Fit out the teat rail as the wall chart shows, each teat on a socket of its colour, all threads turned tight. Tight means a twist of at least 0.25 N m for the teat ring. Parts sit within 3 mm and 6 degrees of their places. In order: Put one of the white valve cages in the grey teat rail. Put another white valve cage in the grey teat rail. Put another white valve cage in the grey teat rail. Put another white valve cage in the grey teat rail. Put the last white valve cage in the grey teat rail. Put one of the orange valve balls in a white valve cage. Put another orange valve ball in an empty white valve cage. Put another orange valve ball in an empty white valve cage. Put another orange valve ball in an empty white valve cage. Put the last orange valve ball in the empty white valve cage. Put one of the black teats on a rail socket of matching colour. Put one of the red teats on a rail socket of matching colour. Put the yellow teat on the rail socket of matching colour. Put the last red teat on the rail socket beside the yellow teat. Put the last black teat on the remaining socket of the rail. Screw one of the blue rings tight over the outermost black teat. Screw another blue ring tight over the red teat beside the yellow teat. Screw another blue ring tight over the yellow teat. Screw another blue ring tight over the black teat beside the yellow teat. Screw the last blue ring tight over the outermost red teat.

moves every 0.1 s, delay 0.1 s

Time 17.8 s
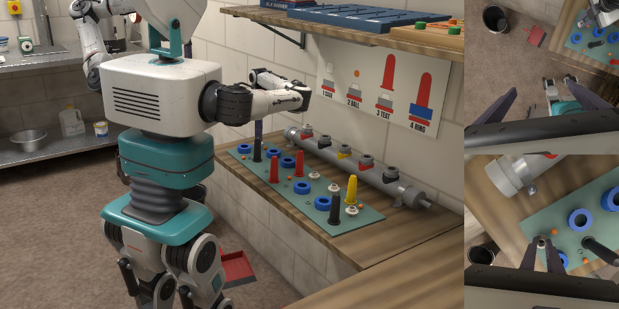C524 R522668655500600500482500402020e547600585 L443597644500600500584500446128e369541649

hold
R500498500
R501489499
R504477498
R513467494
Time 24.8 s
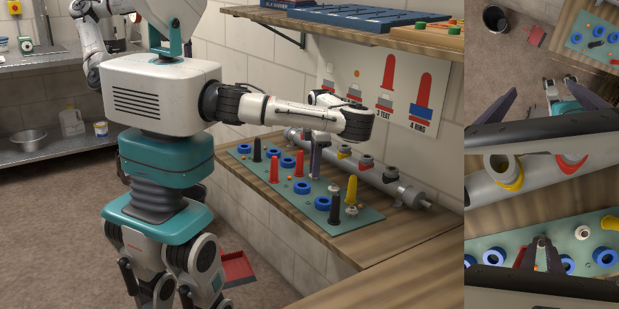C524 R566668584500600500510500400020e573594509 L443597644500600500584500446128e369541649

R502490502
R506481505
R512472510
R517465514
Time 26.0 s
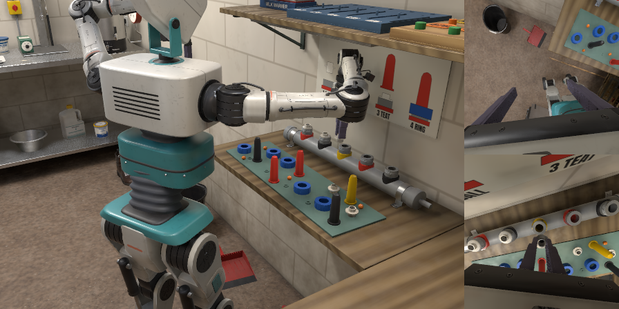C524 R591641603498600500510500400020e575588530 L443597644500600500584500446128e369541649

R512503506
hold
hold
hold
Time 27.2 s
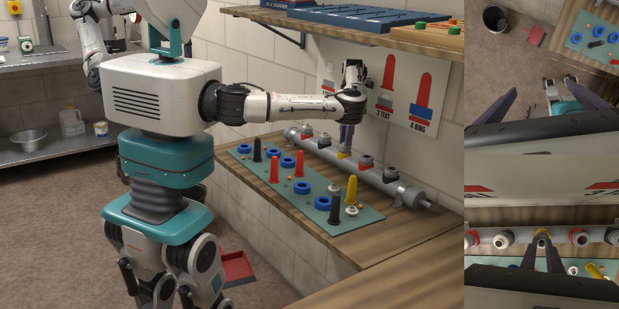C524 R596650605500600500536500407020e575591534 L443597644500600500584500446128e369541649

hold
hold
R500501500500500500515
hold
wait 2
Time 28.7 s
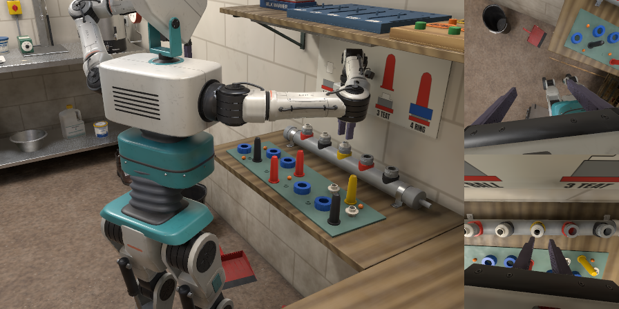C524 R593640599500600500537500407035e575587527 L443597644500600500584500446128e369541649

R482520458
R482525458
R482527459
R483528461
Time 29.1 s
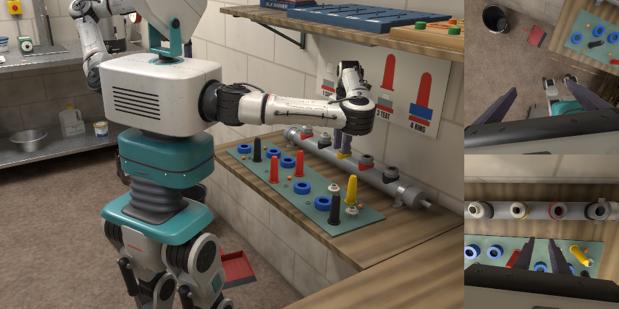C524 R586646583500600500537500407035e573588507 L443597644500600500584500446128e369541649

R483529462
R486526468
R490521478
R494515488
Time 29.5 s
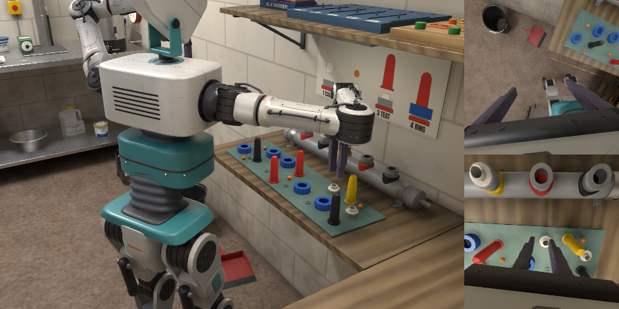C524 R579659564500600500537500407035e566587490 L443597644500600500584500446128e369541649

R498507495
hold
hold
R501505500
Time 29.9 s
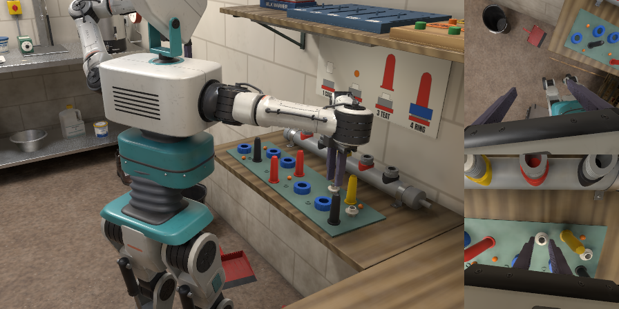C524 R577663561500600500537500407035e565586487 L443597644500600500584500446128e369541649

R501510500
R500512500
R500510500
R500506500
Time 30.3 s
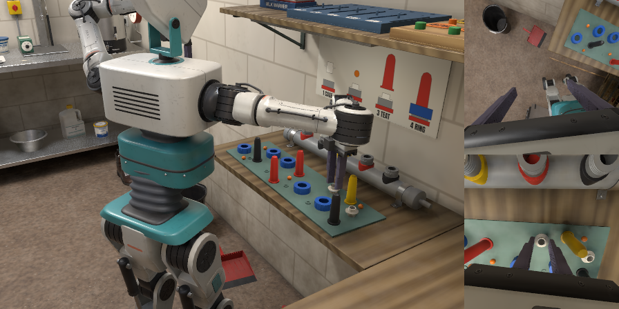C524 R577667561500600500537500407035e565587488 L443597644500600500584500446128e369541649

hold
hold
R500499500500500500480
hold
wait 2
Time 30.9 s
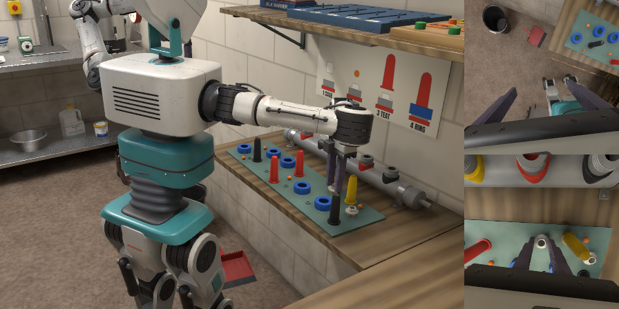C524 R577668561500600500537500407035e565587488 L443597644500600500584500446128e369541649

hold
hold
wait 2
R500499501
R503491502
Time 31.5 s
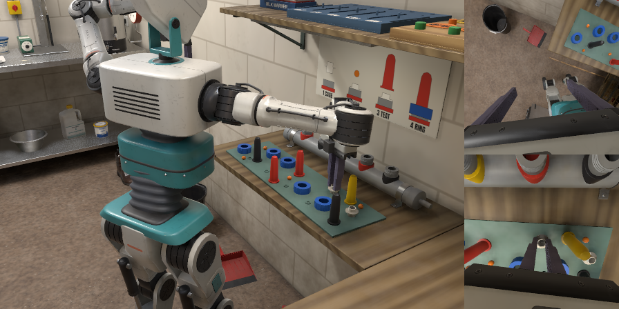C524 R577668561500600500537500407020e565587488 L443597644500600500584500446128e369541649

R506481505
R512471510
R518465514
R522463517
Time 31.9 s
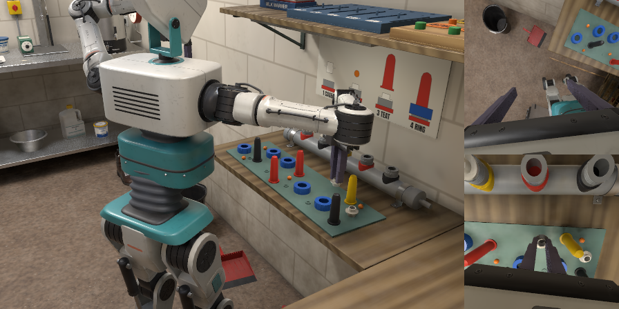C524 R580660563500600500537500407020e566587490 L443597644500600500584500446128e369541649

R524465519
R529470521
R533476523e512498531 Le500501500
R536485523
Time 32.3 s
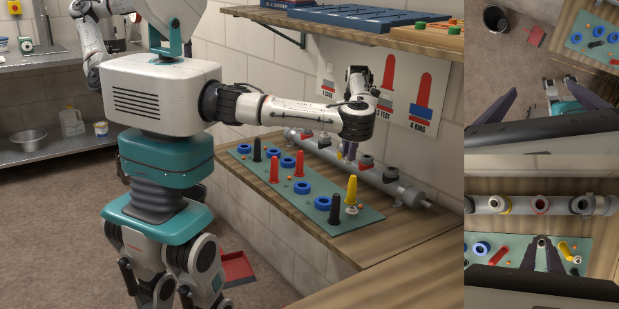C524 R591645571499600500537500407020e571588500 L443597644500600500584500446128e369541649

R537493522
R530500517
R522503512
R512502506
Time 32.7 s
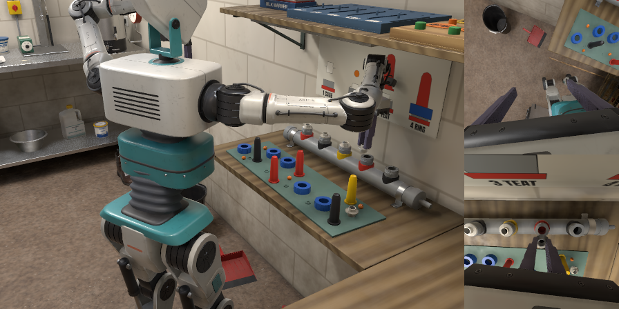C524 R605641581498600499537500407020e574587515 L443597644500600500584500446128e369541649

hold
hold
hold
hold
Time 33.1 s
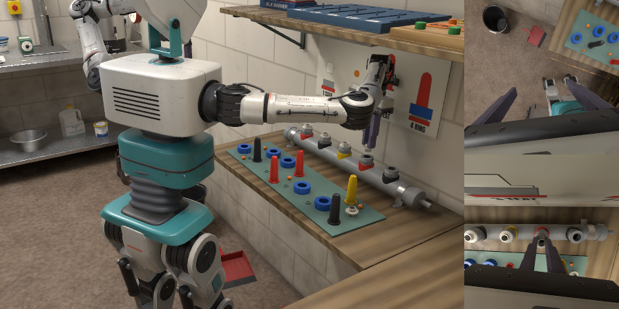C524 R608641583500600500537500407020e575588517 L443597644500600500584500446128e369541649

hold
R501508500
R501515500500499500500
R501516499500492500500
R500512500501485500500
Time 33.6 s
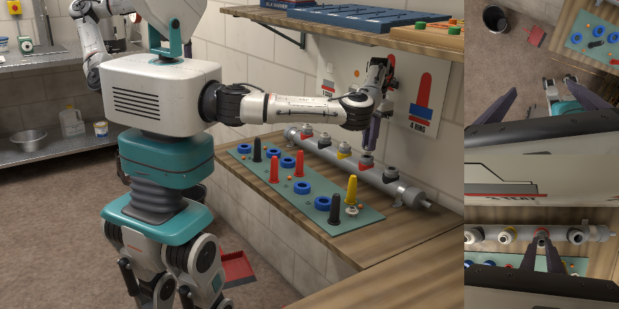C524 R609644583500600500537500407020e575589517 L443597644500600500584500446128e369541649

R499511500500482500500
R500510500500483499500
R500506501500490499500
R500502500500497500500
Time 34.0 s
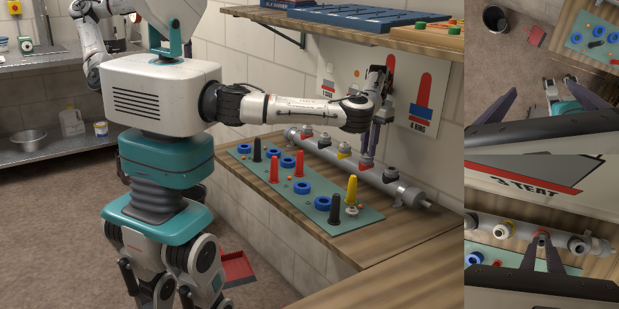C524 R609650583500600500559500419020e574590516 L443597644500600500584500446128e369541649

R500501500
hold
R500501500500500500515
hold
hold
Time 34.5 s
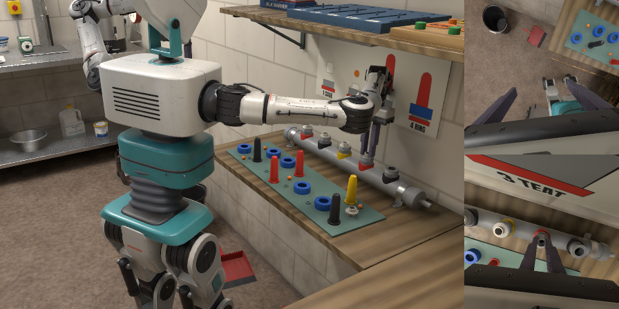C524 R609650583500600500561500421020e574590516 L443597644500600500584500446128e369541649

hold
R499500499
R491499494
R483498486
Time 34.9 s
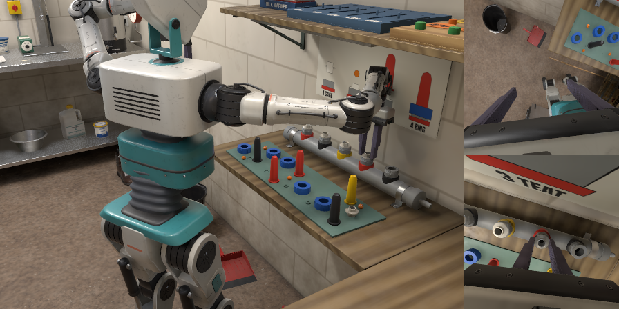C524 R608650582500600500561500421035e574590516 L443597644500600500584500446128e369541649

R477496474
R473494465
R474492459
R477491456
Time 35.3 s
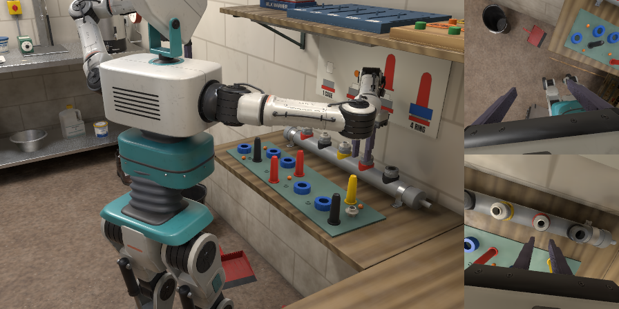C524 R599649572501600500561500421035e571589502 L443597644500600500584500446128e369541649

R480490454
R482490452
R484492452e472493460
R485497452e468497462
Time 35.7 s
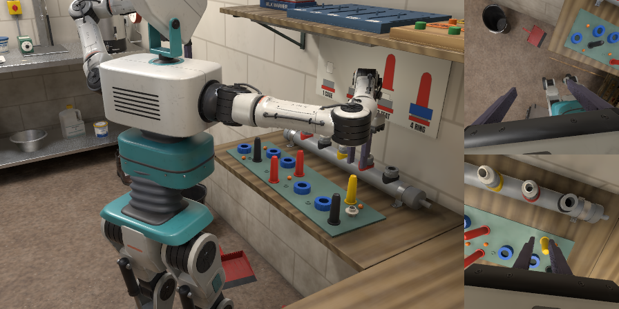C524 R591645552501600501561500421035e561584482 L443597644500600500584500446128e369541649

R486508455e466495465
R487520460e469493473
R491532470e477494482
R494539480e486497490
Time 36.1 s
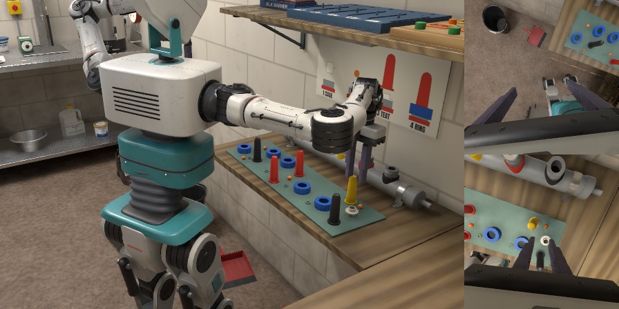C524 R585648532501600500561500421035e547582467 L443597644500600500584500446128e369541649

R497535490
R499525496
R500513499
hold
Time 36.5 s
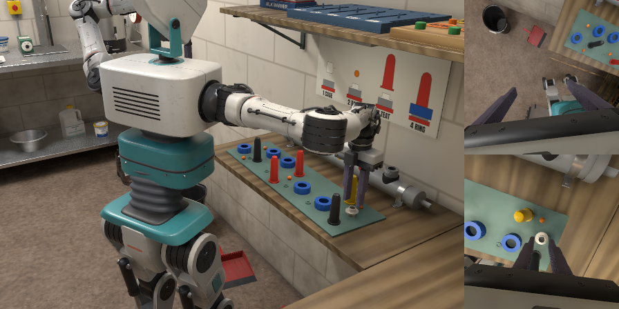C524 R583662526500600500561500421035e544581464 L443597644500600500584500446128e369541649

hold
hold
R500505500
R500510500
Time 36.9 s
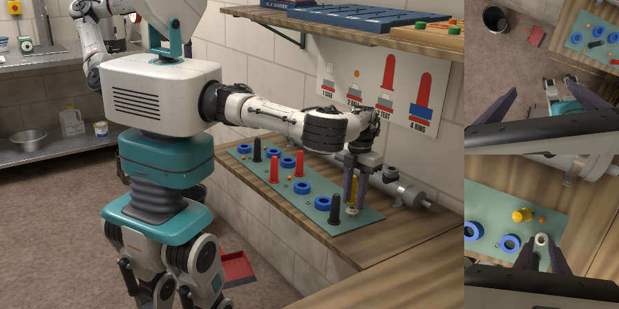C524 R583663526500600500561500421035e544580464 L443597644500600500584500446128e369541649

R500512500
R499510500
R500505500
R500502500
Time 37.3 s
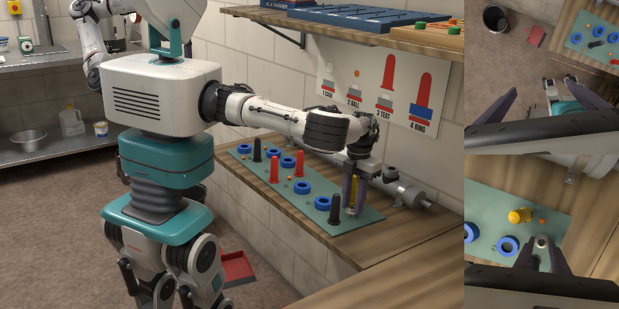C524 R583668526500600500561500421035e545580465 L443597644500600500584500446128e369541649

hold
R500500500500500500480
hold
hold
hold
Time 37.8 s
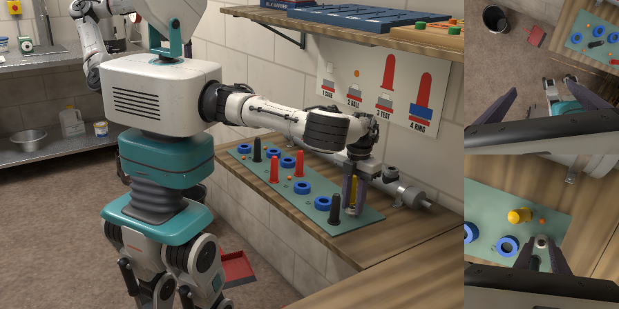C524 R583668526500600500561500421035e545580465 L443597644500600500584500446128e369541649

hold
hold
R501498501
R505489504
R511480509
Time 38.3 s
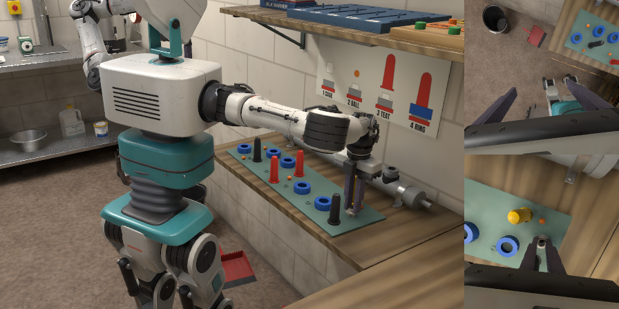C524 R583668526500600500561500421020e545580465 L443597644500600500584500446128e369541649

R521474518
R531472526
R536473530
R537475531
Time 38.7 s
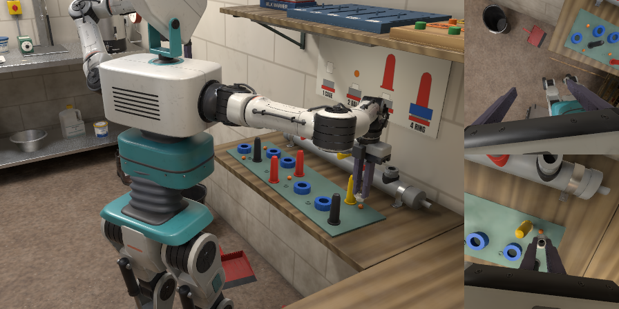C524 R592657534500600500561500421020e552582471 L443597644500600500584500446128e369541649

R538476532
R538478532
R538480532
R537482530
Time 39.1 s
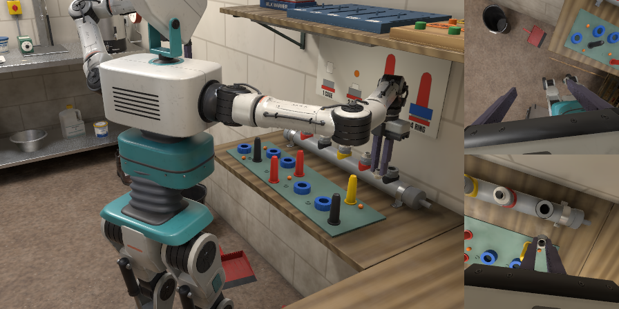C524 R608647548499600500561501421020e565586488 L443597644500600500584500446128e369541649

R529489523e516500535
R520497516e510498524
R511500507
hold
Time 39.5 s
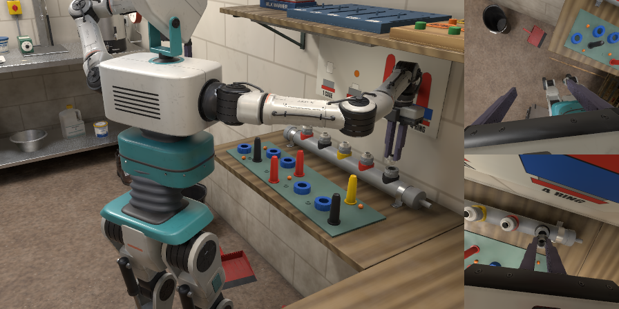C524 R621642559499600500561500421020e572586504 L443596644500600500584500446128e369541649

R500500500
hold
R500501500
R500507499
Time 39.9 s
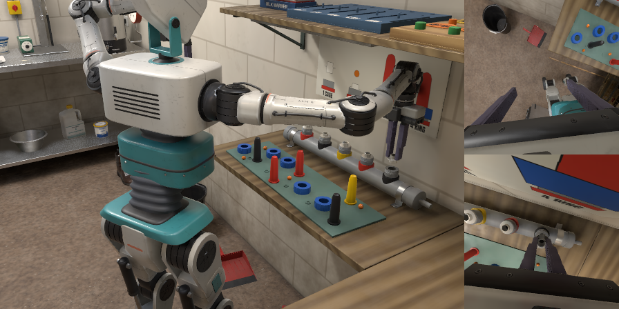C524 R621642560500600500561500421020e572586504 L443597644500600500584500446128e369541649

R500514499500501500500
R500515500500508500500
R500513500500515500500
R500510500500518500500
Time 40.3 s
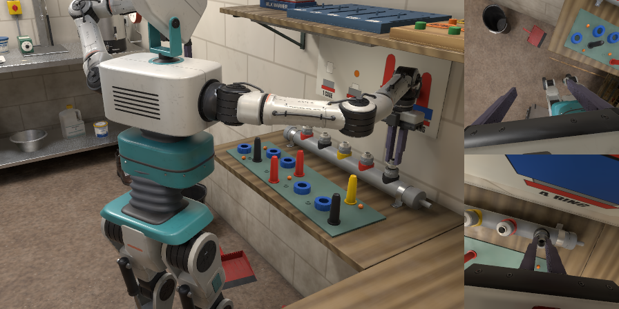C524 R621646560500600500557500418020e572587504 L443597644500600500584500446128e369541649

R500509500500517500500
R500506500501510500500
R500502500
R500500500
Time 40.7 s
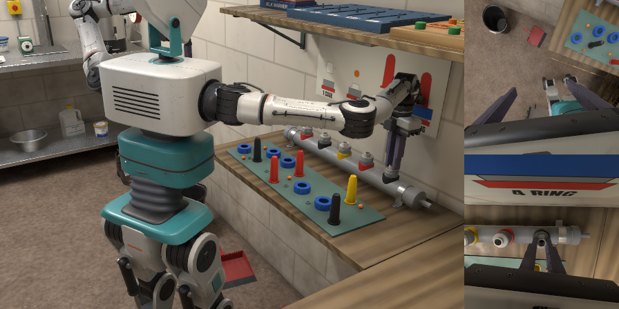C524 R621650560500600500537500407020e572588503 L443597644500600500584500446128e369541649

hold
R500500500499500500510
hold
R500500500500500500500
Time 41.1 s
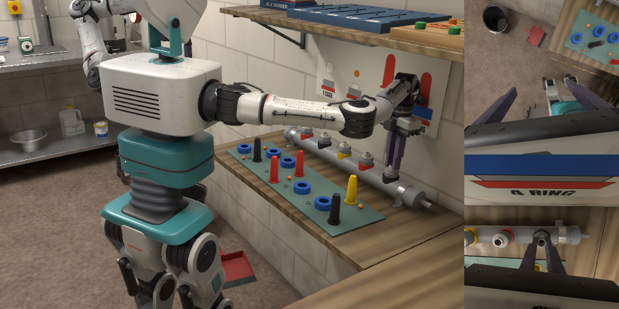C524 R621650560500600500537500407020e572588503 L443597644500600500584500446128e369541649

hold
R500499500500501500500
R498492499500508500500
R495485496500515500500
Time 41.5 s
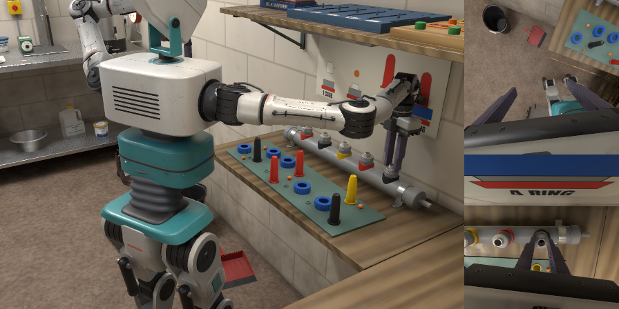C524 R621650559500600500535500406030e572588503 L443597644500600500584500446128e369541649

R487488489500520500500
R479497483500523500500
R473509478500525500500
R469519475500526501500
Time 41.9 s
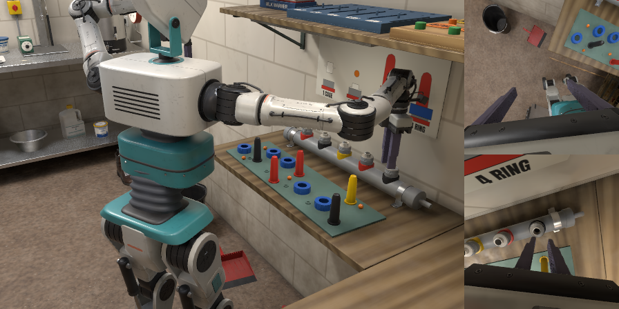C524 R616646555501600500509500400030e569587497 L443597644500600500584500446128e369541649

R467524474501526501500e480495464
R467525474500526501500e478495466
R468525475500525501500e479495471
R471525477500523500500e480494476
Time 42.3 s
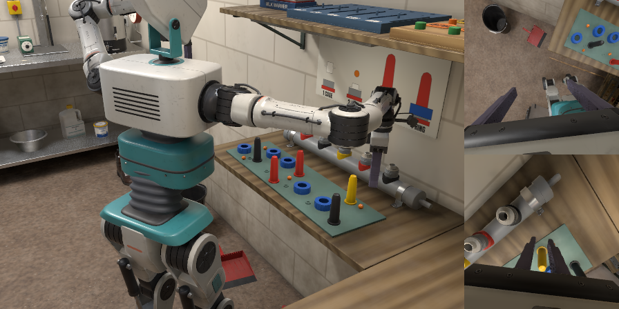C524 R600657542500600500465500406030e561584481 L443597644500600500584500446128e369542649

R479522483500519500500
R487518490500514501500
R494510495500507501500
hold
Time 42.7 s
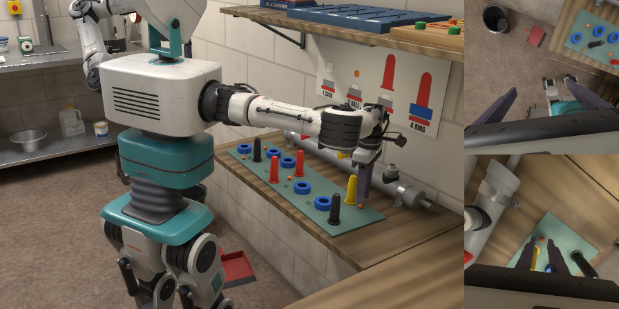C524 R592666536500600499442500418030e554582473 L443597644500600500584500446128e369541649

hold
hold
R501506501
R500512502
R500514501
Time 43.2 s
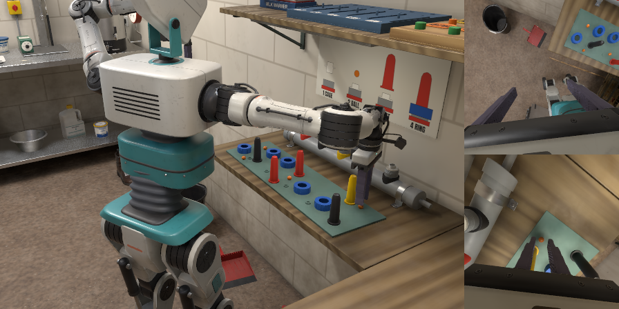C524 R592666535500600500442500418030e554582473 L443597644500600500584500446128e369541649

R500512500
hold
R500502500
hold
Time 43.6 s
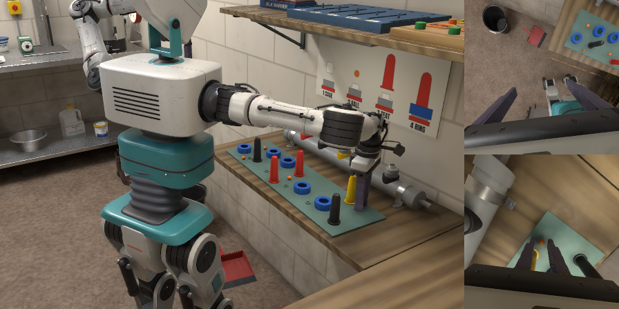C524 R592672536500600499442499418030e555582474 L443597644500600500584500446128e369541649

R500500500500500500482
hold
hold
hold
hold
